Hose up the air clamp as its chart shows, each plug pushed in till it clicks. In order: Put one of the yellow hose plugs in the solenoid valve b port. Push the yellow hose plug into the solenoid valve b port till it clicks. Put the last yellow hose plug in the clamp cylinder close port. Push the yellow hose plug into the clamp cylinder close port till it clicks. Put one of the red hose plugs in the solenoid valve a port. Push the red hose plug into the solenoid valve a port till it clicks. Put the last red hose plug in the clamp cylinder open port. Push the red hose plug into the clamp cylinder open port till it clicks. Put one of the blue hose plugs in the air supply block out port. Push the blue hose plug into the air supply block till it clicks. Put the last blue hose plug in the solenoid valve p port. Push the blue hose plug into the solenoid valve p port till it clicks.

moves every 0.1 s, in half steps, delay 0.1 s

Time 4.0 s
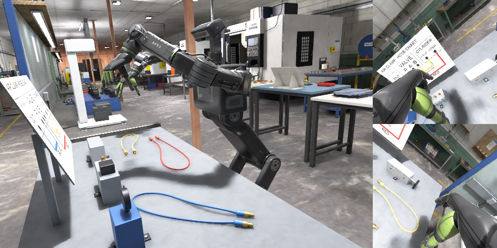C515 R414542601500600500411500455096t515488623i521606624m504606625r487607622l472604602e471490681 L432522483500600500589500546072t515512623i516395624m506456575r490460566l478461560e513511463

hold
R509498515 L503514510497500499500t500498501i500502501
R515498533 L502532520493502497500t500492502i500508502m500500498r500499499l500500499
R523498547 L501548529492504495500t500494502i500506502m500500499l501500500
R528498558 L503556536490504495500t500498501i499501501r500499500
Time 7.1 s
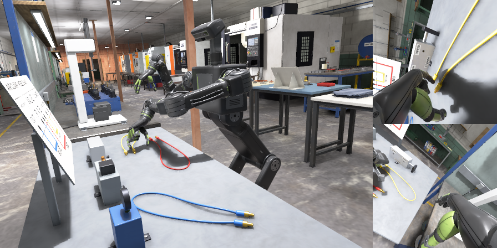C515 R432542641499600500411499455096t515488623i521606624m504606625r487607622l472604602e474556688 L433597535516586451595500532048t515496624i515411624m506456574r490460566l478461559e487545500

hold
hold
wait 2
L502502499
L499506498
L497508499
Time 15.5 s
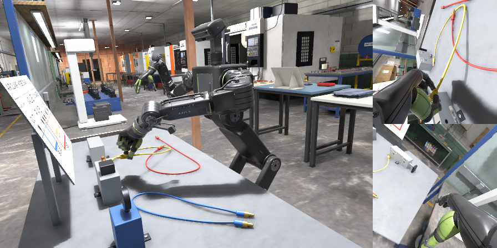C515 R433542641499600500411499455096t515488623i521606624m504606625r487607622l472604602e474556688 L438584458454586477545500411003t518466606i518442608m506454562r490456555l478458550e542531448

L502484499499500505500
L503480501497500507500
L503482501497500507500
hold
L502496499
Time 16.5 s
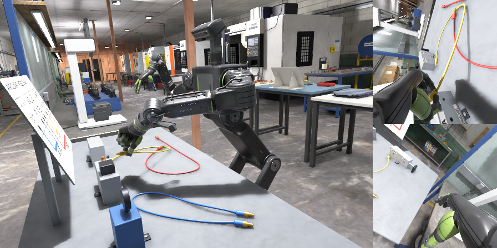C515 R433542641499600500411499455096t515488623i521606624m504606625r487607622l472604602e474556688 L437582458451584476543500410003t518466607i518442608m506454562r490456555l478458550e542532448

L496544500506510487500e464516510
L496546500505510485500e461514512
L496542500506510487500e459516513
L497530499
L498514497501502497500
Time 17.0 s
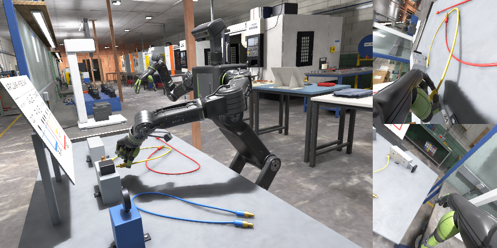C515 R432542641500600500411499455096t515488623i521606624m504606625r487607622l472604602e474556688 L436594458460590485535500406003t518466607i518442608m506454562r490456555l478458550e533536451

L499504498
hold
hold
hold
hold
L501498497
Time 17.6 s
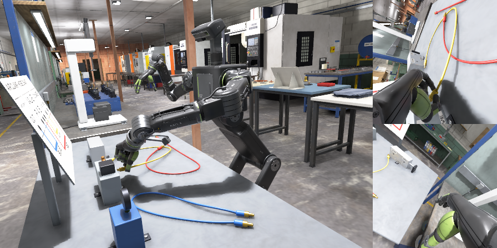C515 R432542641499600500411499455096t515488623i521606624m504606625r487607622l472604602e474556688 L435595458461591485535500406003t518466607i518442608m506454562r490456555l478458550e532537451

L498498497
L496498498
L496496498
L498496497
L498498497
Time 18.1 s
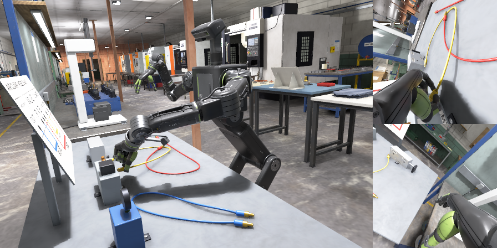C515 R432542641499600500411499455096t515488623i521606624m504606625r487607622l472604602e474556688 L434595457461591485535500406003t518466607i518442608m506454562r490456555l478458550e531537452

L496498498
L496498498
L498496497499500503500
L495494496t499489495i502512493r500501501l501500501
L495492496t499487493i503514491
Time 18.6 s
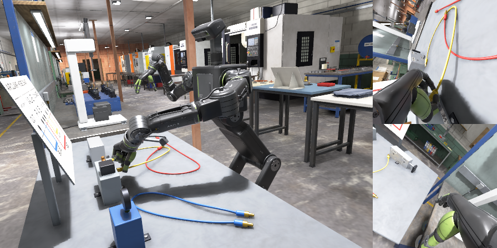C515 R433542641499600500411499455096t515488623i521606624m504606625r487607622l472604602e474556688 L433595457460590485535500406003t518466607i518442608m506454562r490456555l478458550e530538453

L494492494499500503500t500485492i504516490
L491494493t500483490i504517488
Lt500481489i504519487
Lt501479487i505521485
hold
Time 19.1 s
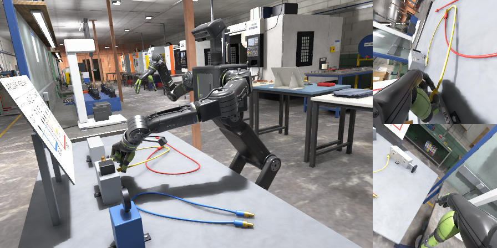C515 R433542641499600500411499455096t515488623i521606624m504606625r487607622l472604602e474556688 L432595456459590485535500406003t519466606i519442608m506454562r490457556l478458551e529538453

hold
L499496498t500489494i502511493
L502496499t501500500i500501500
L508496502t500502500i500498500
L516496504t500504500i500496500
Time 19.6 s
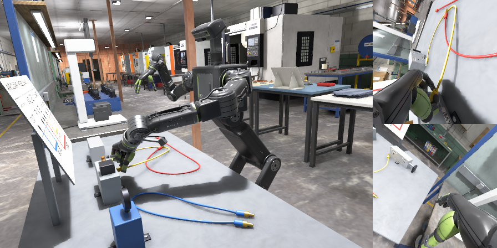C515 R432542641500600500411499455096t515488623i521606624m504606625r487607622l472604602e474556688 L432595456459590485535500406005t519467607i518441608m506454562r490457556l478458551e530538453

L524498509t500505501i500496500
L524496509t500503500i500497500
L515496505i500497500m500501503r500501502l500501502
L505498501t499499499m500501506r500503504l501502503
Li499499500r500502506l501502506
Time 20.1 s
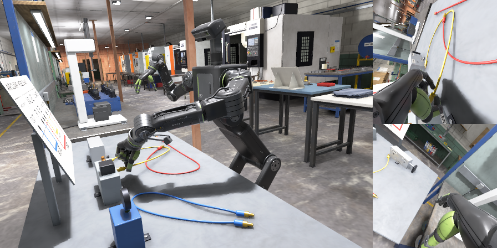C515 R433542641499600500411499455096t515488623i521606624m504606625r487607622l472604602e474556688 L436594458459590485535500406011t519471607i518436608m506455565r490458558l478459553e534537451

Lt499495500i500505500m500501509r500501508l501502507
Lt499495500
Li501505500
Li501505500l500500501
Lt500499500i500505500
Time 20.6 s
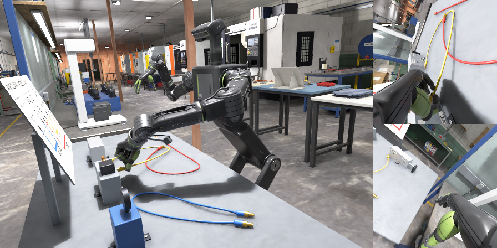C515 R433542641499600500411499455096t515488623i521606624m504606625r487607622l472604602e474556688 L436595458459590485535500406002t517466606i518441608m506456574r490459566l479461560e534537451

Lt500499500i500506500
Lt500497500i500506499
Lt500497500i501506499
Lt500497500i501506498
Lt500497500i500501499
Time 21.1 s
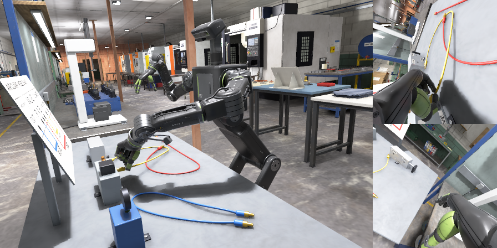C515 R433542641499600500411499455096t515488623i521606624m504606625r487607622l472604602e474556688 L436595458459590485535500406000t517464607i519446609m506456574r490459566l479461560e534537451

L502498499t500496499
L499498498t500495499
L495498496t500495499
L492498495t501496498i501505497
L492498495t502489493i503513492m500500497r500500498l500500498
L490498495t503482487i505520486r500500497
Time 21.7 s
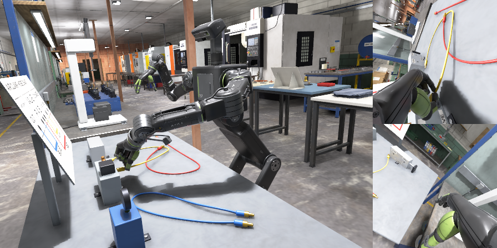C515 R433542641499600500411499455096t515488623i521606624m504606625r487607622l472604602e474556688 L436595457459590485535500406000t518461607i519444609m506456574r490459566l479461560e533538451

L489498493t503479485i505521484m500500497l501500497
L489498493i505520485m500500497r500500497l501499497
L488498491m500500497r500500497
L485498490m500500497l500500498
L483498491m500500497r500500497l500500498
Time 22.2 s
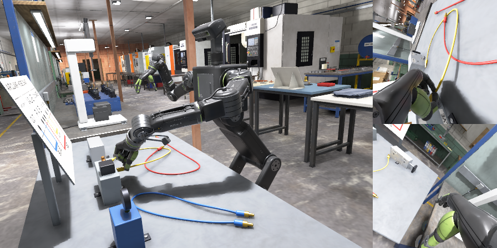C515 R433542641499600500411499455096t515488623i521606624m504606625r487607622l472604602e474556688 L435594457459590485535500406000t518461606i519446608m507456569r490459561l479460555e531538452

Lm500500497l500500498
L489498493m500500497r500500497l500499498
Lm500500497l500499498
Lr499499498l500499498
Lm500499498
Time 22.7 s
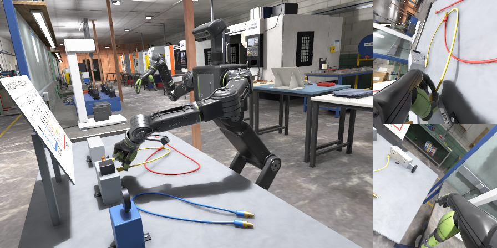C515 R433542641499600500411499455096t515488623i521606624m504606625r487607622l472604602e474556688 L434594457459590485535500406000t518461606i519446608m507456564r491459558l479460552e530538452

L490500495l500499499
L495500496r500499499
L502498499i505520486
L503500501t501485490i503515490m500501502r500500501l500500501e508490498
L503498501t500497497i501503497m500500506r500501504l501503503
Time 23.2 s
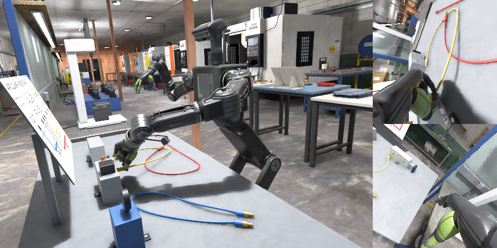C515 R433542641499600500411499455096t515488623i521606624m504606625r487607622l472604602e474556688 L434594457459590485535500406000t518461606i519446608m507455563r490458556l478458551e532537452

L505492501500500500500t500510502i499489500m500501510r500502508l501502507
L509484504t499506501i499493500m500501509r500501507
L517466509t499514502i498486500m499500505
L521452515500498500500t499508501i499493500m499500502r500500502l500500502
L514446531500492500500r500500502
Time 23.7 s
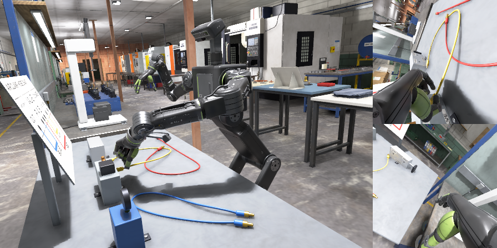C515 R432542641500600500411500455096t515488623i521606624m504606625r487607622l472604602e474556688 L436589458459590484535500406011t517471607i518434608m506456574r490460565l479461558e536533450

L502446550500486500500t500500499m500500501l500500501
L483454573499476503500i500501500
L469466593498468504500e476450507
L466478599498468504500e460444515
L468488594499470503500
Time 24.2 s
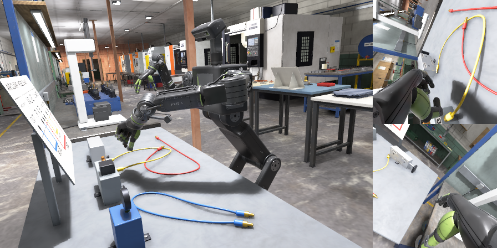C515 R433542641499600500411499455096t515488623i521606624m504606625r487607622l472604602e474556688 L433578476461588474554499416014t517473606i517432608m506456574r490460566l479461559e533522451

L470502590499470503500e441474526
L469514588498468504500e435516527
L469526588498468504500e427542534
L464540592498464504500e417552545
Re501500497 L462552593498462504500e409554562
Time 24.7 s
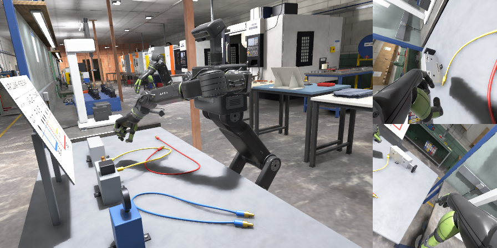C515 R432542641500600500411500455096t515488623i521606624m504606625r487607622l472604602e474556688 L424582501468587462576499435014t517473606i517433608m506456574r490460566l479461559e514526460

L459552576496468505500
L461554551498476504500
L462540518499484503500
L465532493
L472522484
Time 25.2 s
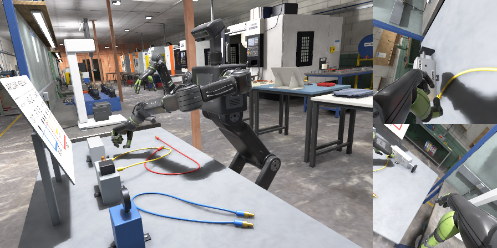C515 R432542641500600500411499455096t515488623i521606624m504606625r487607622l472604602e474556688 L413595515476586454589500454014t517473606i517433608m506456574r490460566l479461559e500536474

L483514487
L492506495
L500500500
hold
hold
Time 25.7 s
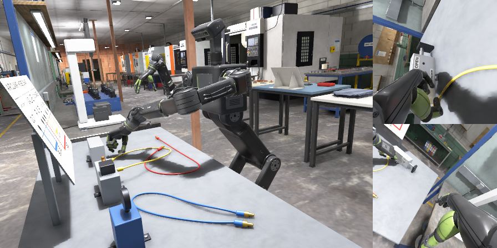C515 R432542641499600500411499455096t515488623i521606624m504606625r487607622l472604602e474556688 L409598513476586454589500454014t517473606i517433608m506456574r490460566l479461559e499538476

L504504500
L507512503
L508514505
L506514506498500501500
L505516504
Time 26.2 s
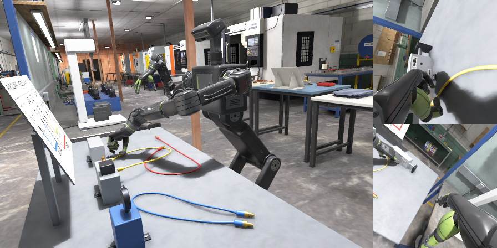C515 R432542641500600500411499455096t515488623i521606624m504606625r487607622l472604602e474556688 L410601514476585454589500454014t517473606i517433608m506456574r490460566l479461559e499540476

L503518501t500498500e495506508
L503516498t500495498i501505498m500500499r500500499l500500499
L503510498t500498500i500503500m501500500r500500499l500500501
Lt500494498i501507498m500500498l500500499
L502500499t501488495i502512495m500500497r500500497l501500497
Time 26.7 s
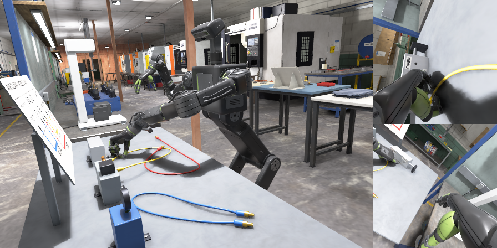C515 R432542641499600500411499455096t515488623i521606624m504606625r487607622l472604602e474556688 L410605514476585454589500454009t517470606i518436607m506456574r490460566l478461559e499541477

Lt502482492i503516492l501500497
Lt502483492i503515492m500500497r500500497l501499497
Li502511495m500500497r500500497l501499498
Lt501491496i501509497m500500497l500500498
Lt501494498i501507498m500500497r500500497l500500498
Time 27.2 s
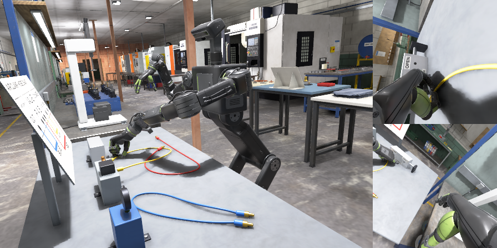C515 R432542641499600500411499455096t515488623i521606624m504606625r487607622l472604602e474556688 L410605514476585453589500454000t518460603i519444605m506456569r490460561l479460555e498541477

Lt501495498i501506498m500500497l500500498
Lt501493497i501508497m500500497r500499497l500499498
Lt501490495i502510495m500500497l500499498
Lt502487493i503513493m500500497r500499498l500499498
Lt502485491i503515491m500499498r500499498
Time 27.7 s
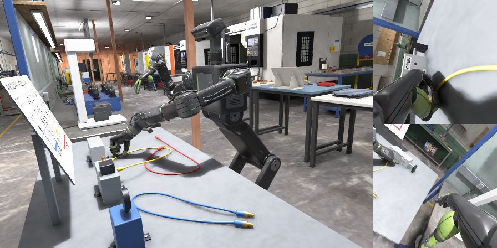C515 R432542641499600500411499455096t515488623i521606624m504606625r487607622l472604602e474556688 L410605514476585454589500454000t518461605i519444606m506456565r490459558l478459552e498541477

Lt503483490i504516490l500499499
Lt503481487i504518488r499499499
Lr499498499
hold
Le508522498
